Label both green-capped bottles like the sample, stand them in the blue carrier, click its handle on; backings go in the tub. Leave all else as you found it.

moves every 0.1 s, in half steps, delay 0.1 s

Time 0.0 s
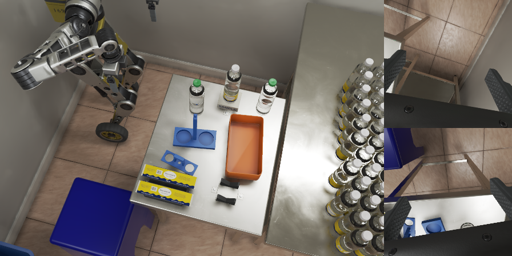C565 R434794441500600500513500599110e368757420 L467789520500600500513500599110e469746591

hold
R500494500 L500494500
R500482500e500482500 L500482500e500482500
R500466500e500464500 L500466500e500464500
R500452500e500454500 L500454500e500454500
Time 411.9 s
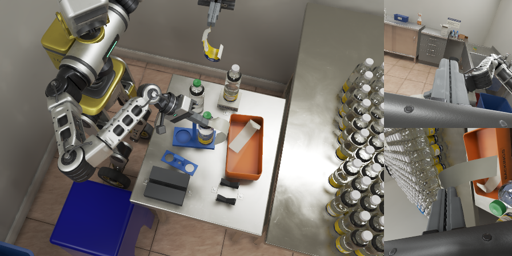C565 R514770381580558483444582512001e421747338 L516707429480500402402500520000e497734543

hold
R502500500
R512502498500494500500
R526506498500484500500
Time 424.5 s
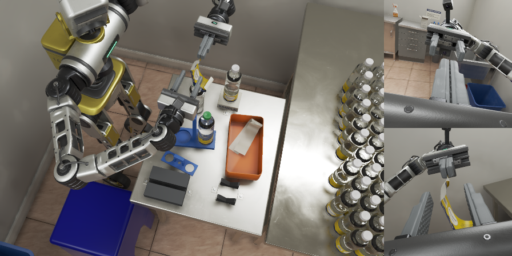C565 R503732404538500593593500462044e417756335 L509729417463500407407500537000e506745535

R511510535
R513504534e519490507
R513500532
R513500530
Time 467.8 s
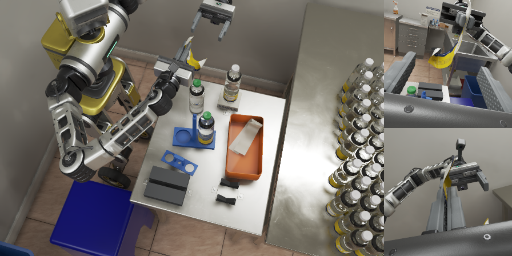C565 R500727429537500593593500463002e422749338 L514740447463500407407500537085e495756556

R500506488487496484500 L500502498502498500500
R501508482480492475500 L499512494511492504500
R503510477475490469500 L499524492522482509500
R502512475473490466500 L500538486537472515500
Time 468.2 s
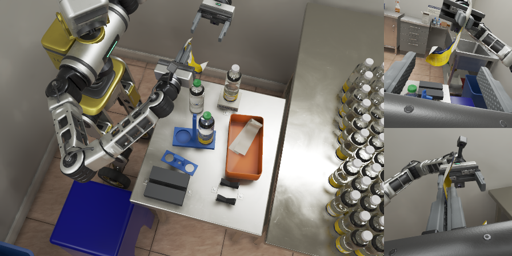C565 R500729425533505594593483468002e423749339 L514742446466504406406495533085e494754558

R502512473472490464500 L499548482547464519500
R502510473472488464500 L497552480552460522500
R502512473473488466500e507492503 L497552482552460522500e484424486
R504512473473488466500 L498554484554460522500
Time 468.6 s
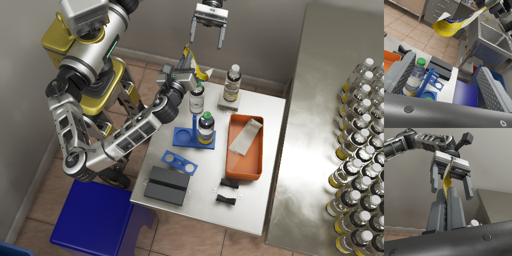C565 R500731420528516594587454482002e425749339 L513752442489534407403475503085e490743558

R504512473473490466500 L496554486554460522500
R504512473474490465500 L496554488554458522500e486406446
R504512473473488466500 L495554491554458522500e496422432
R504512473473488466500 L493554491552458522500e500432419
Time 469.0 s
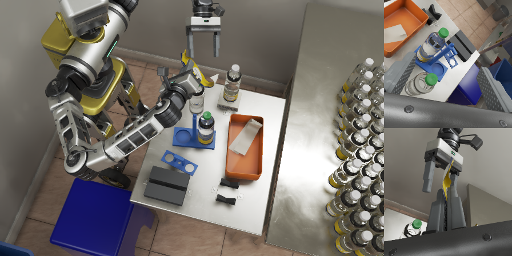C565 R501734414526528592572431500002e426749340 L512764439506568427413467463085e488724546

R506510473472490464500 L490558489552458522500e506442406
R506510471472490464500 L488558490552458522500e508452396
R506510471473488466500 L486556488552458522500
R506512473473488466500 L486556488552458522500
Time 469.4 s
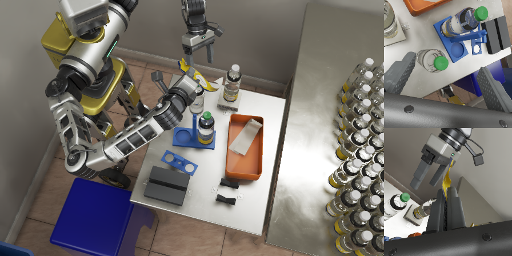C565 R502736408528539587551417521002e426748340 L510776437510592461435476427085e489712525

R506512473473490466500 L484554490550460523500
R506512471473490466500 L487542492541468518500
R506510473474490465500 L489528494530478512500
R505508479480490473500e490494498 L493516497515490506500
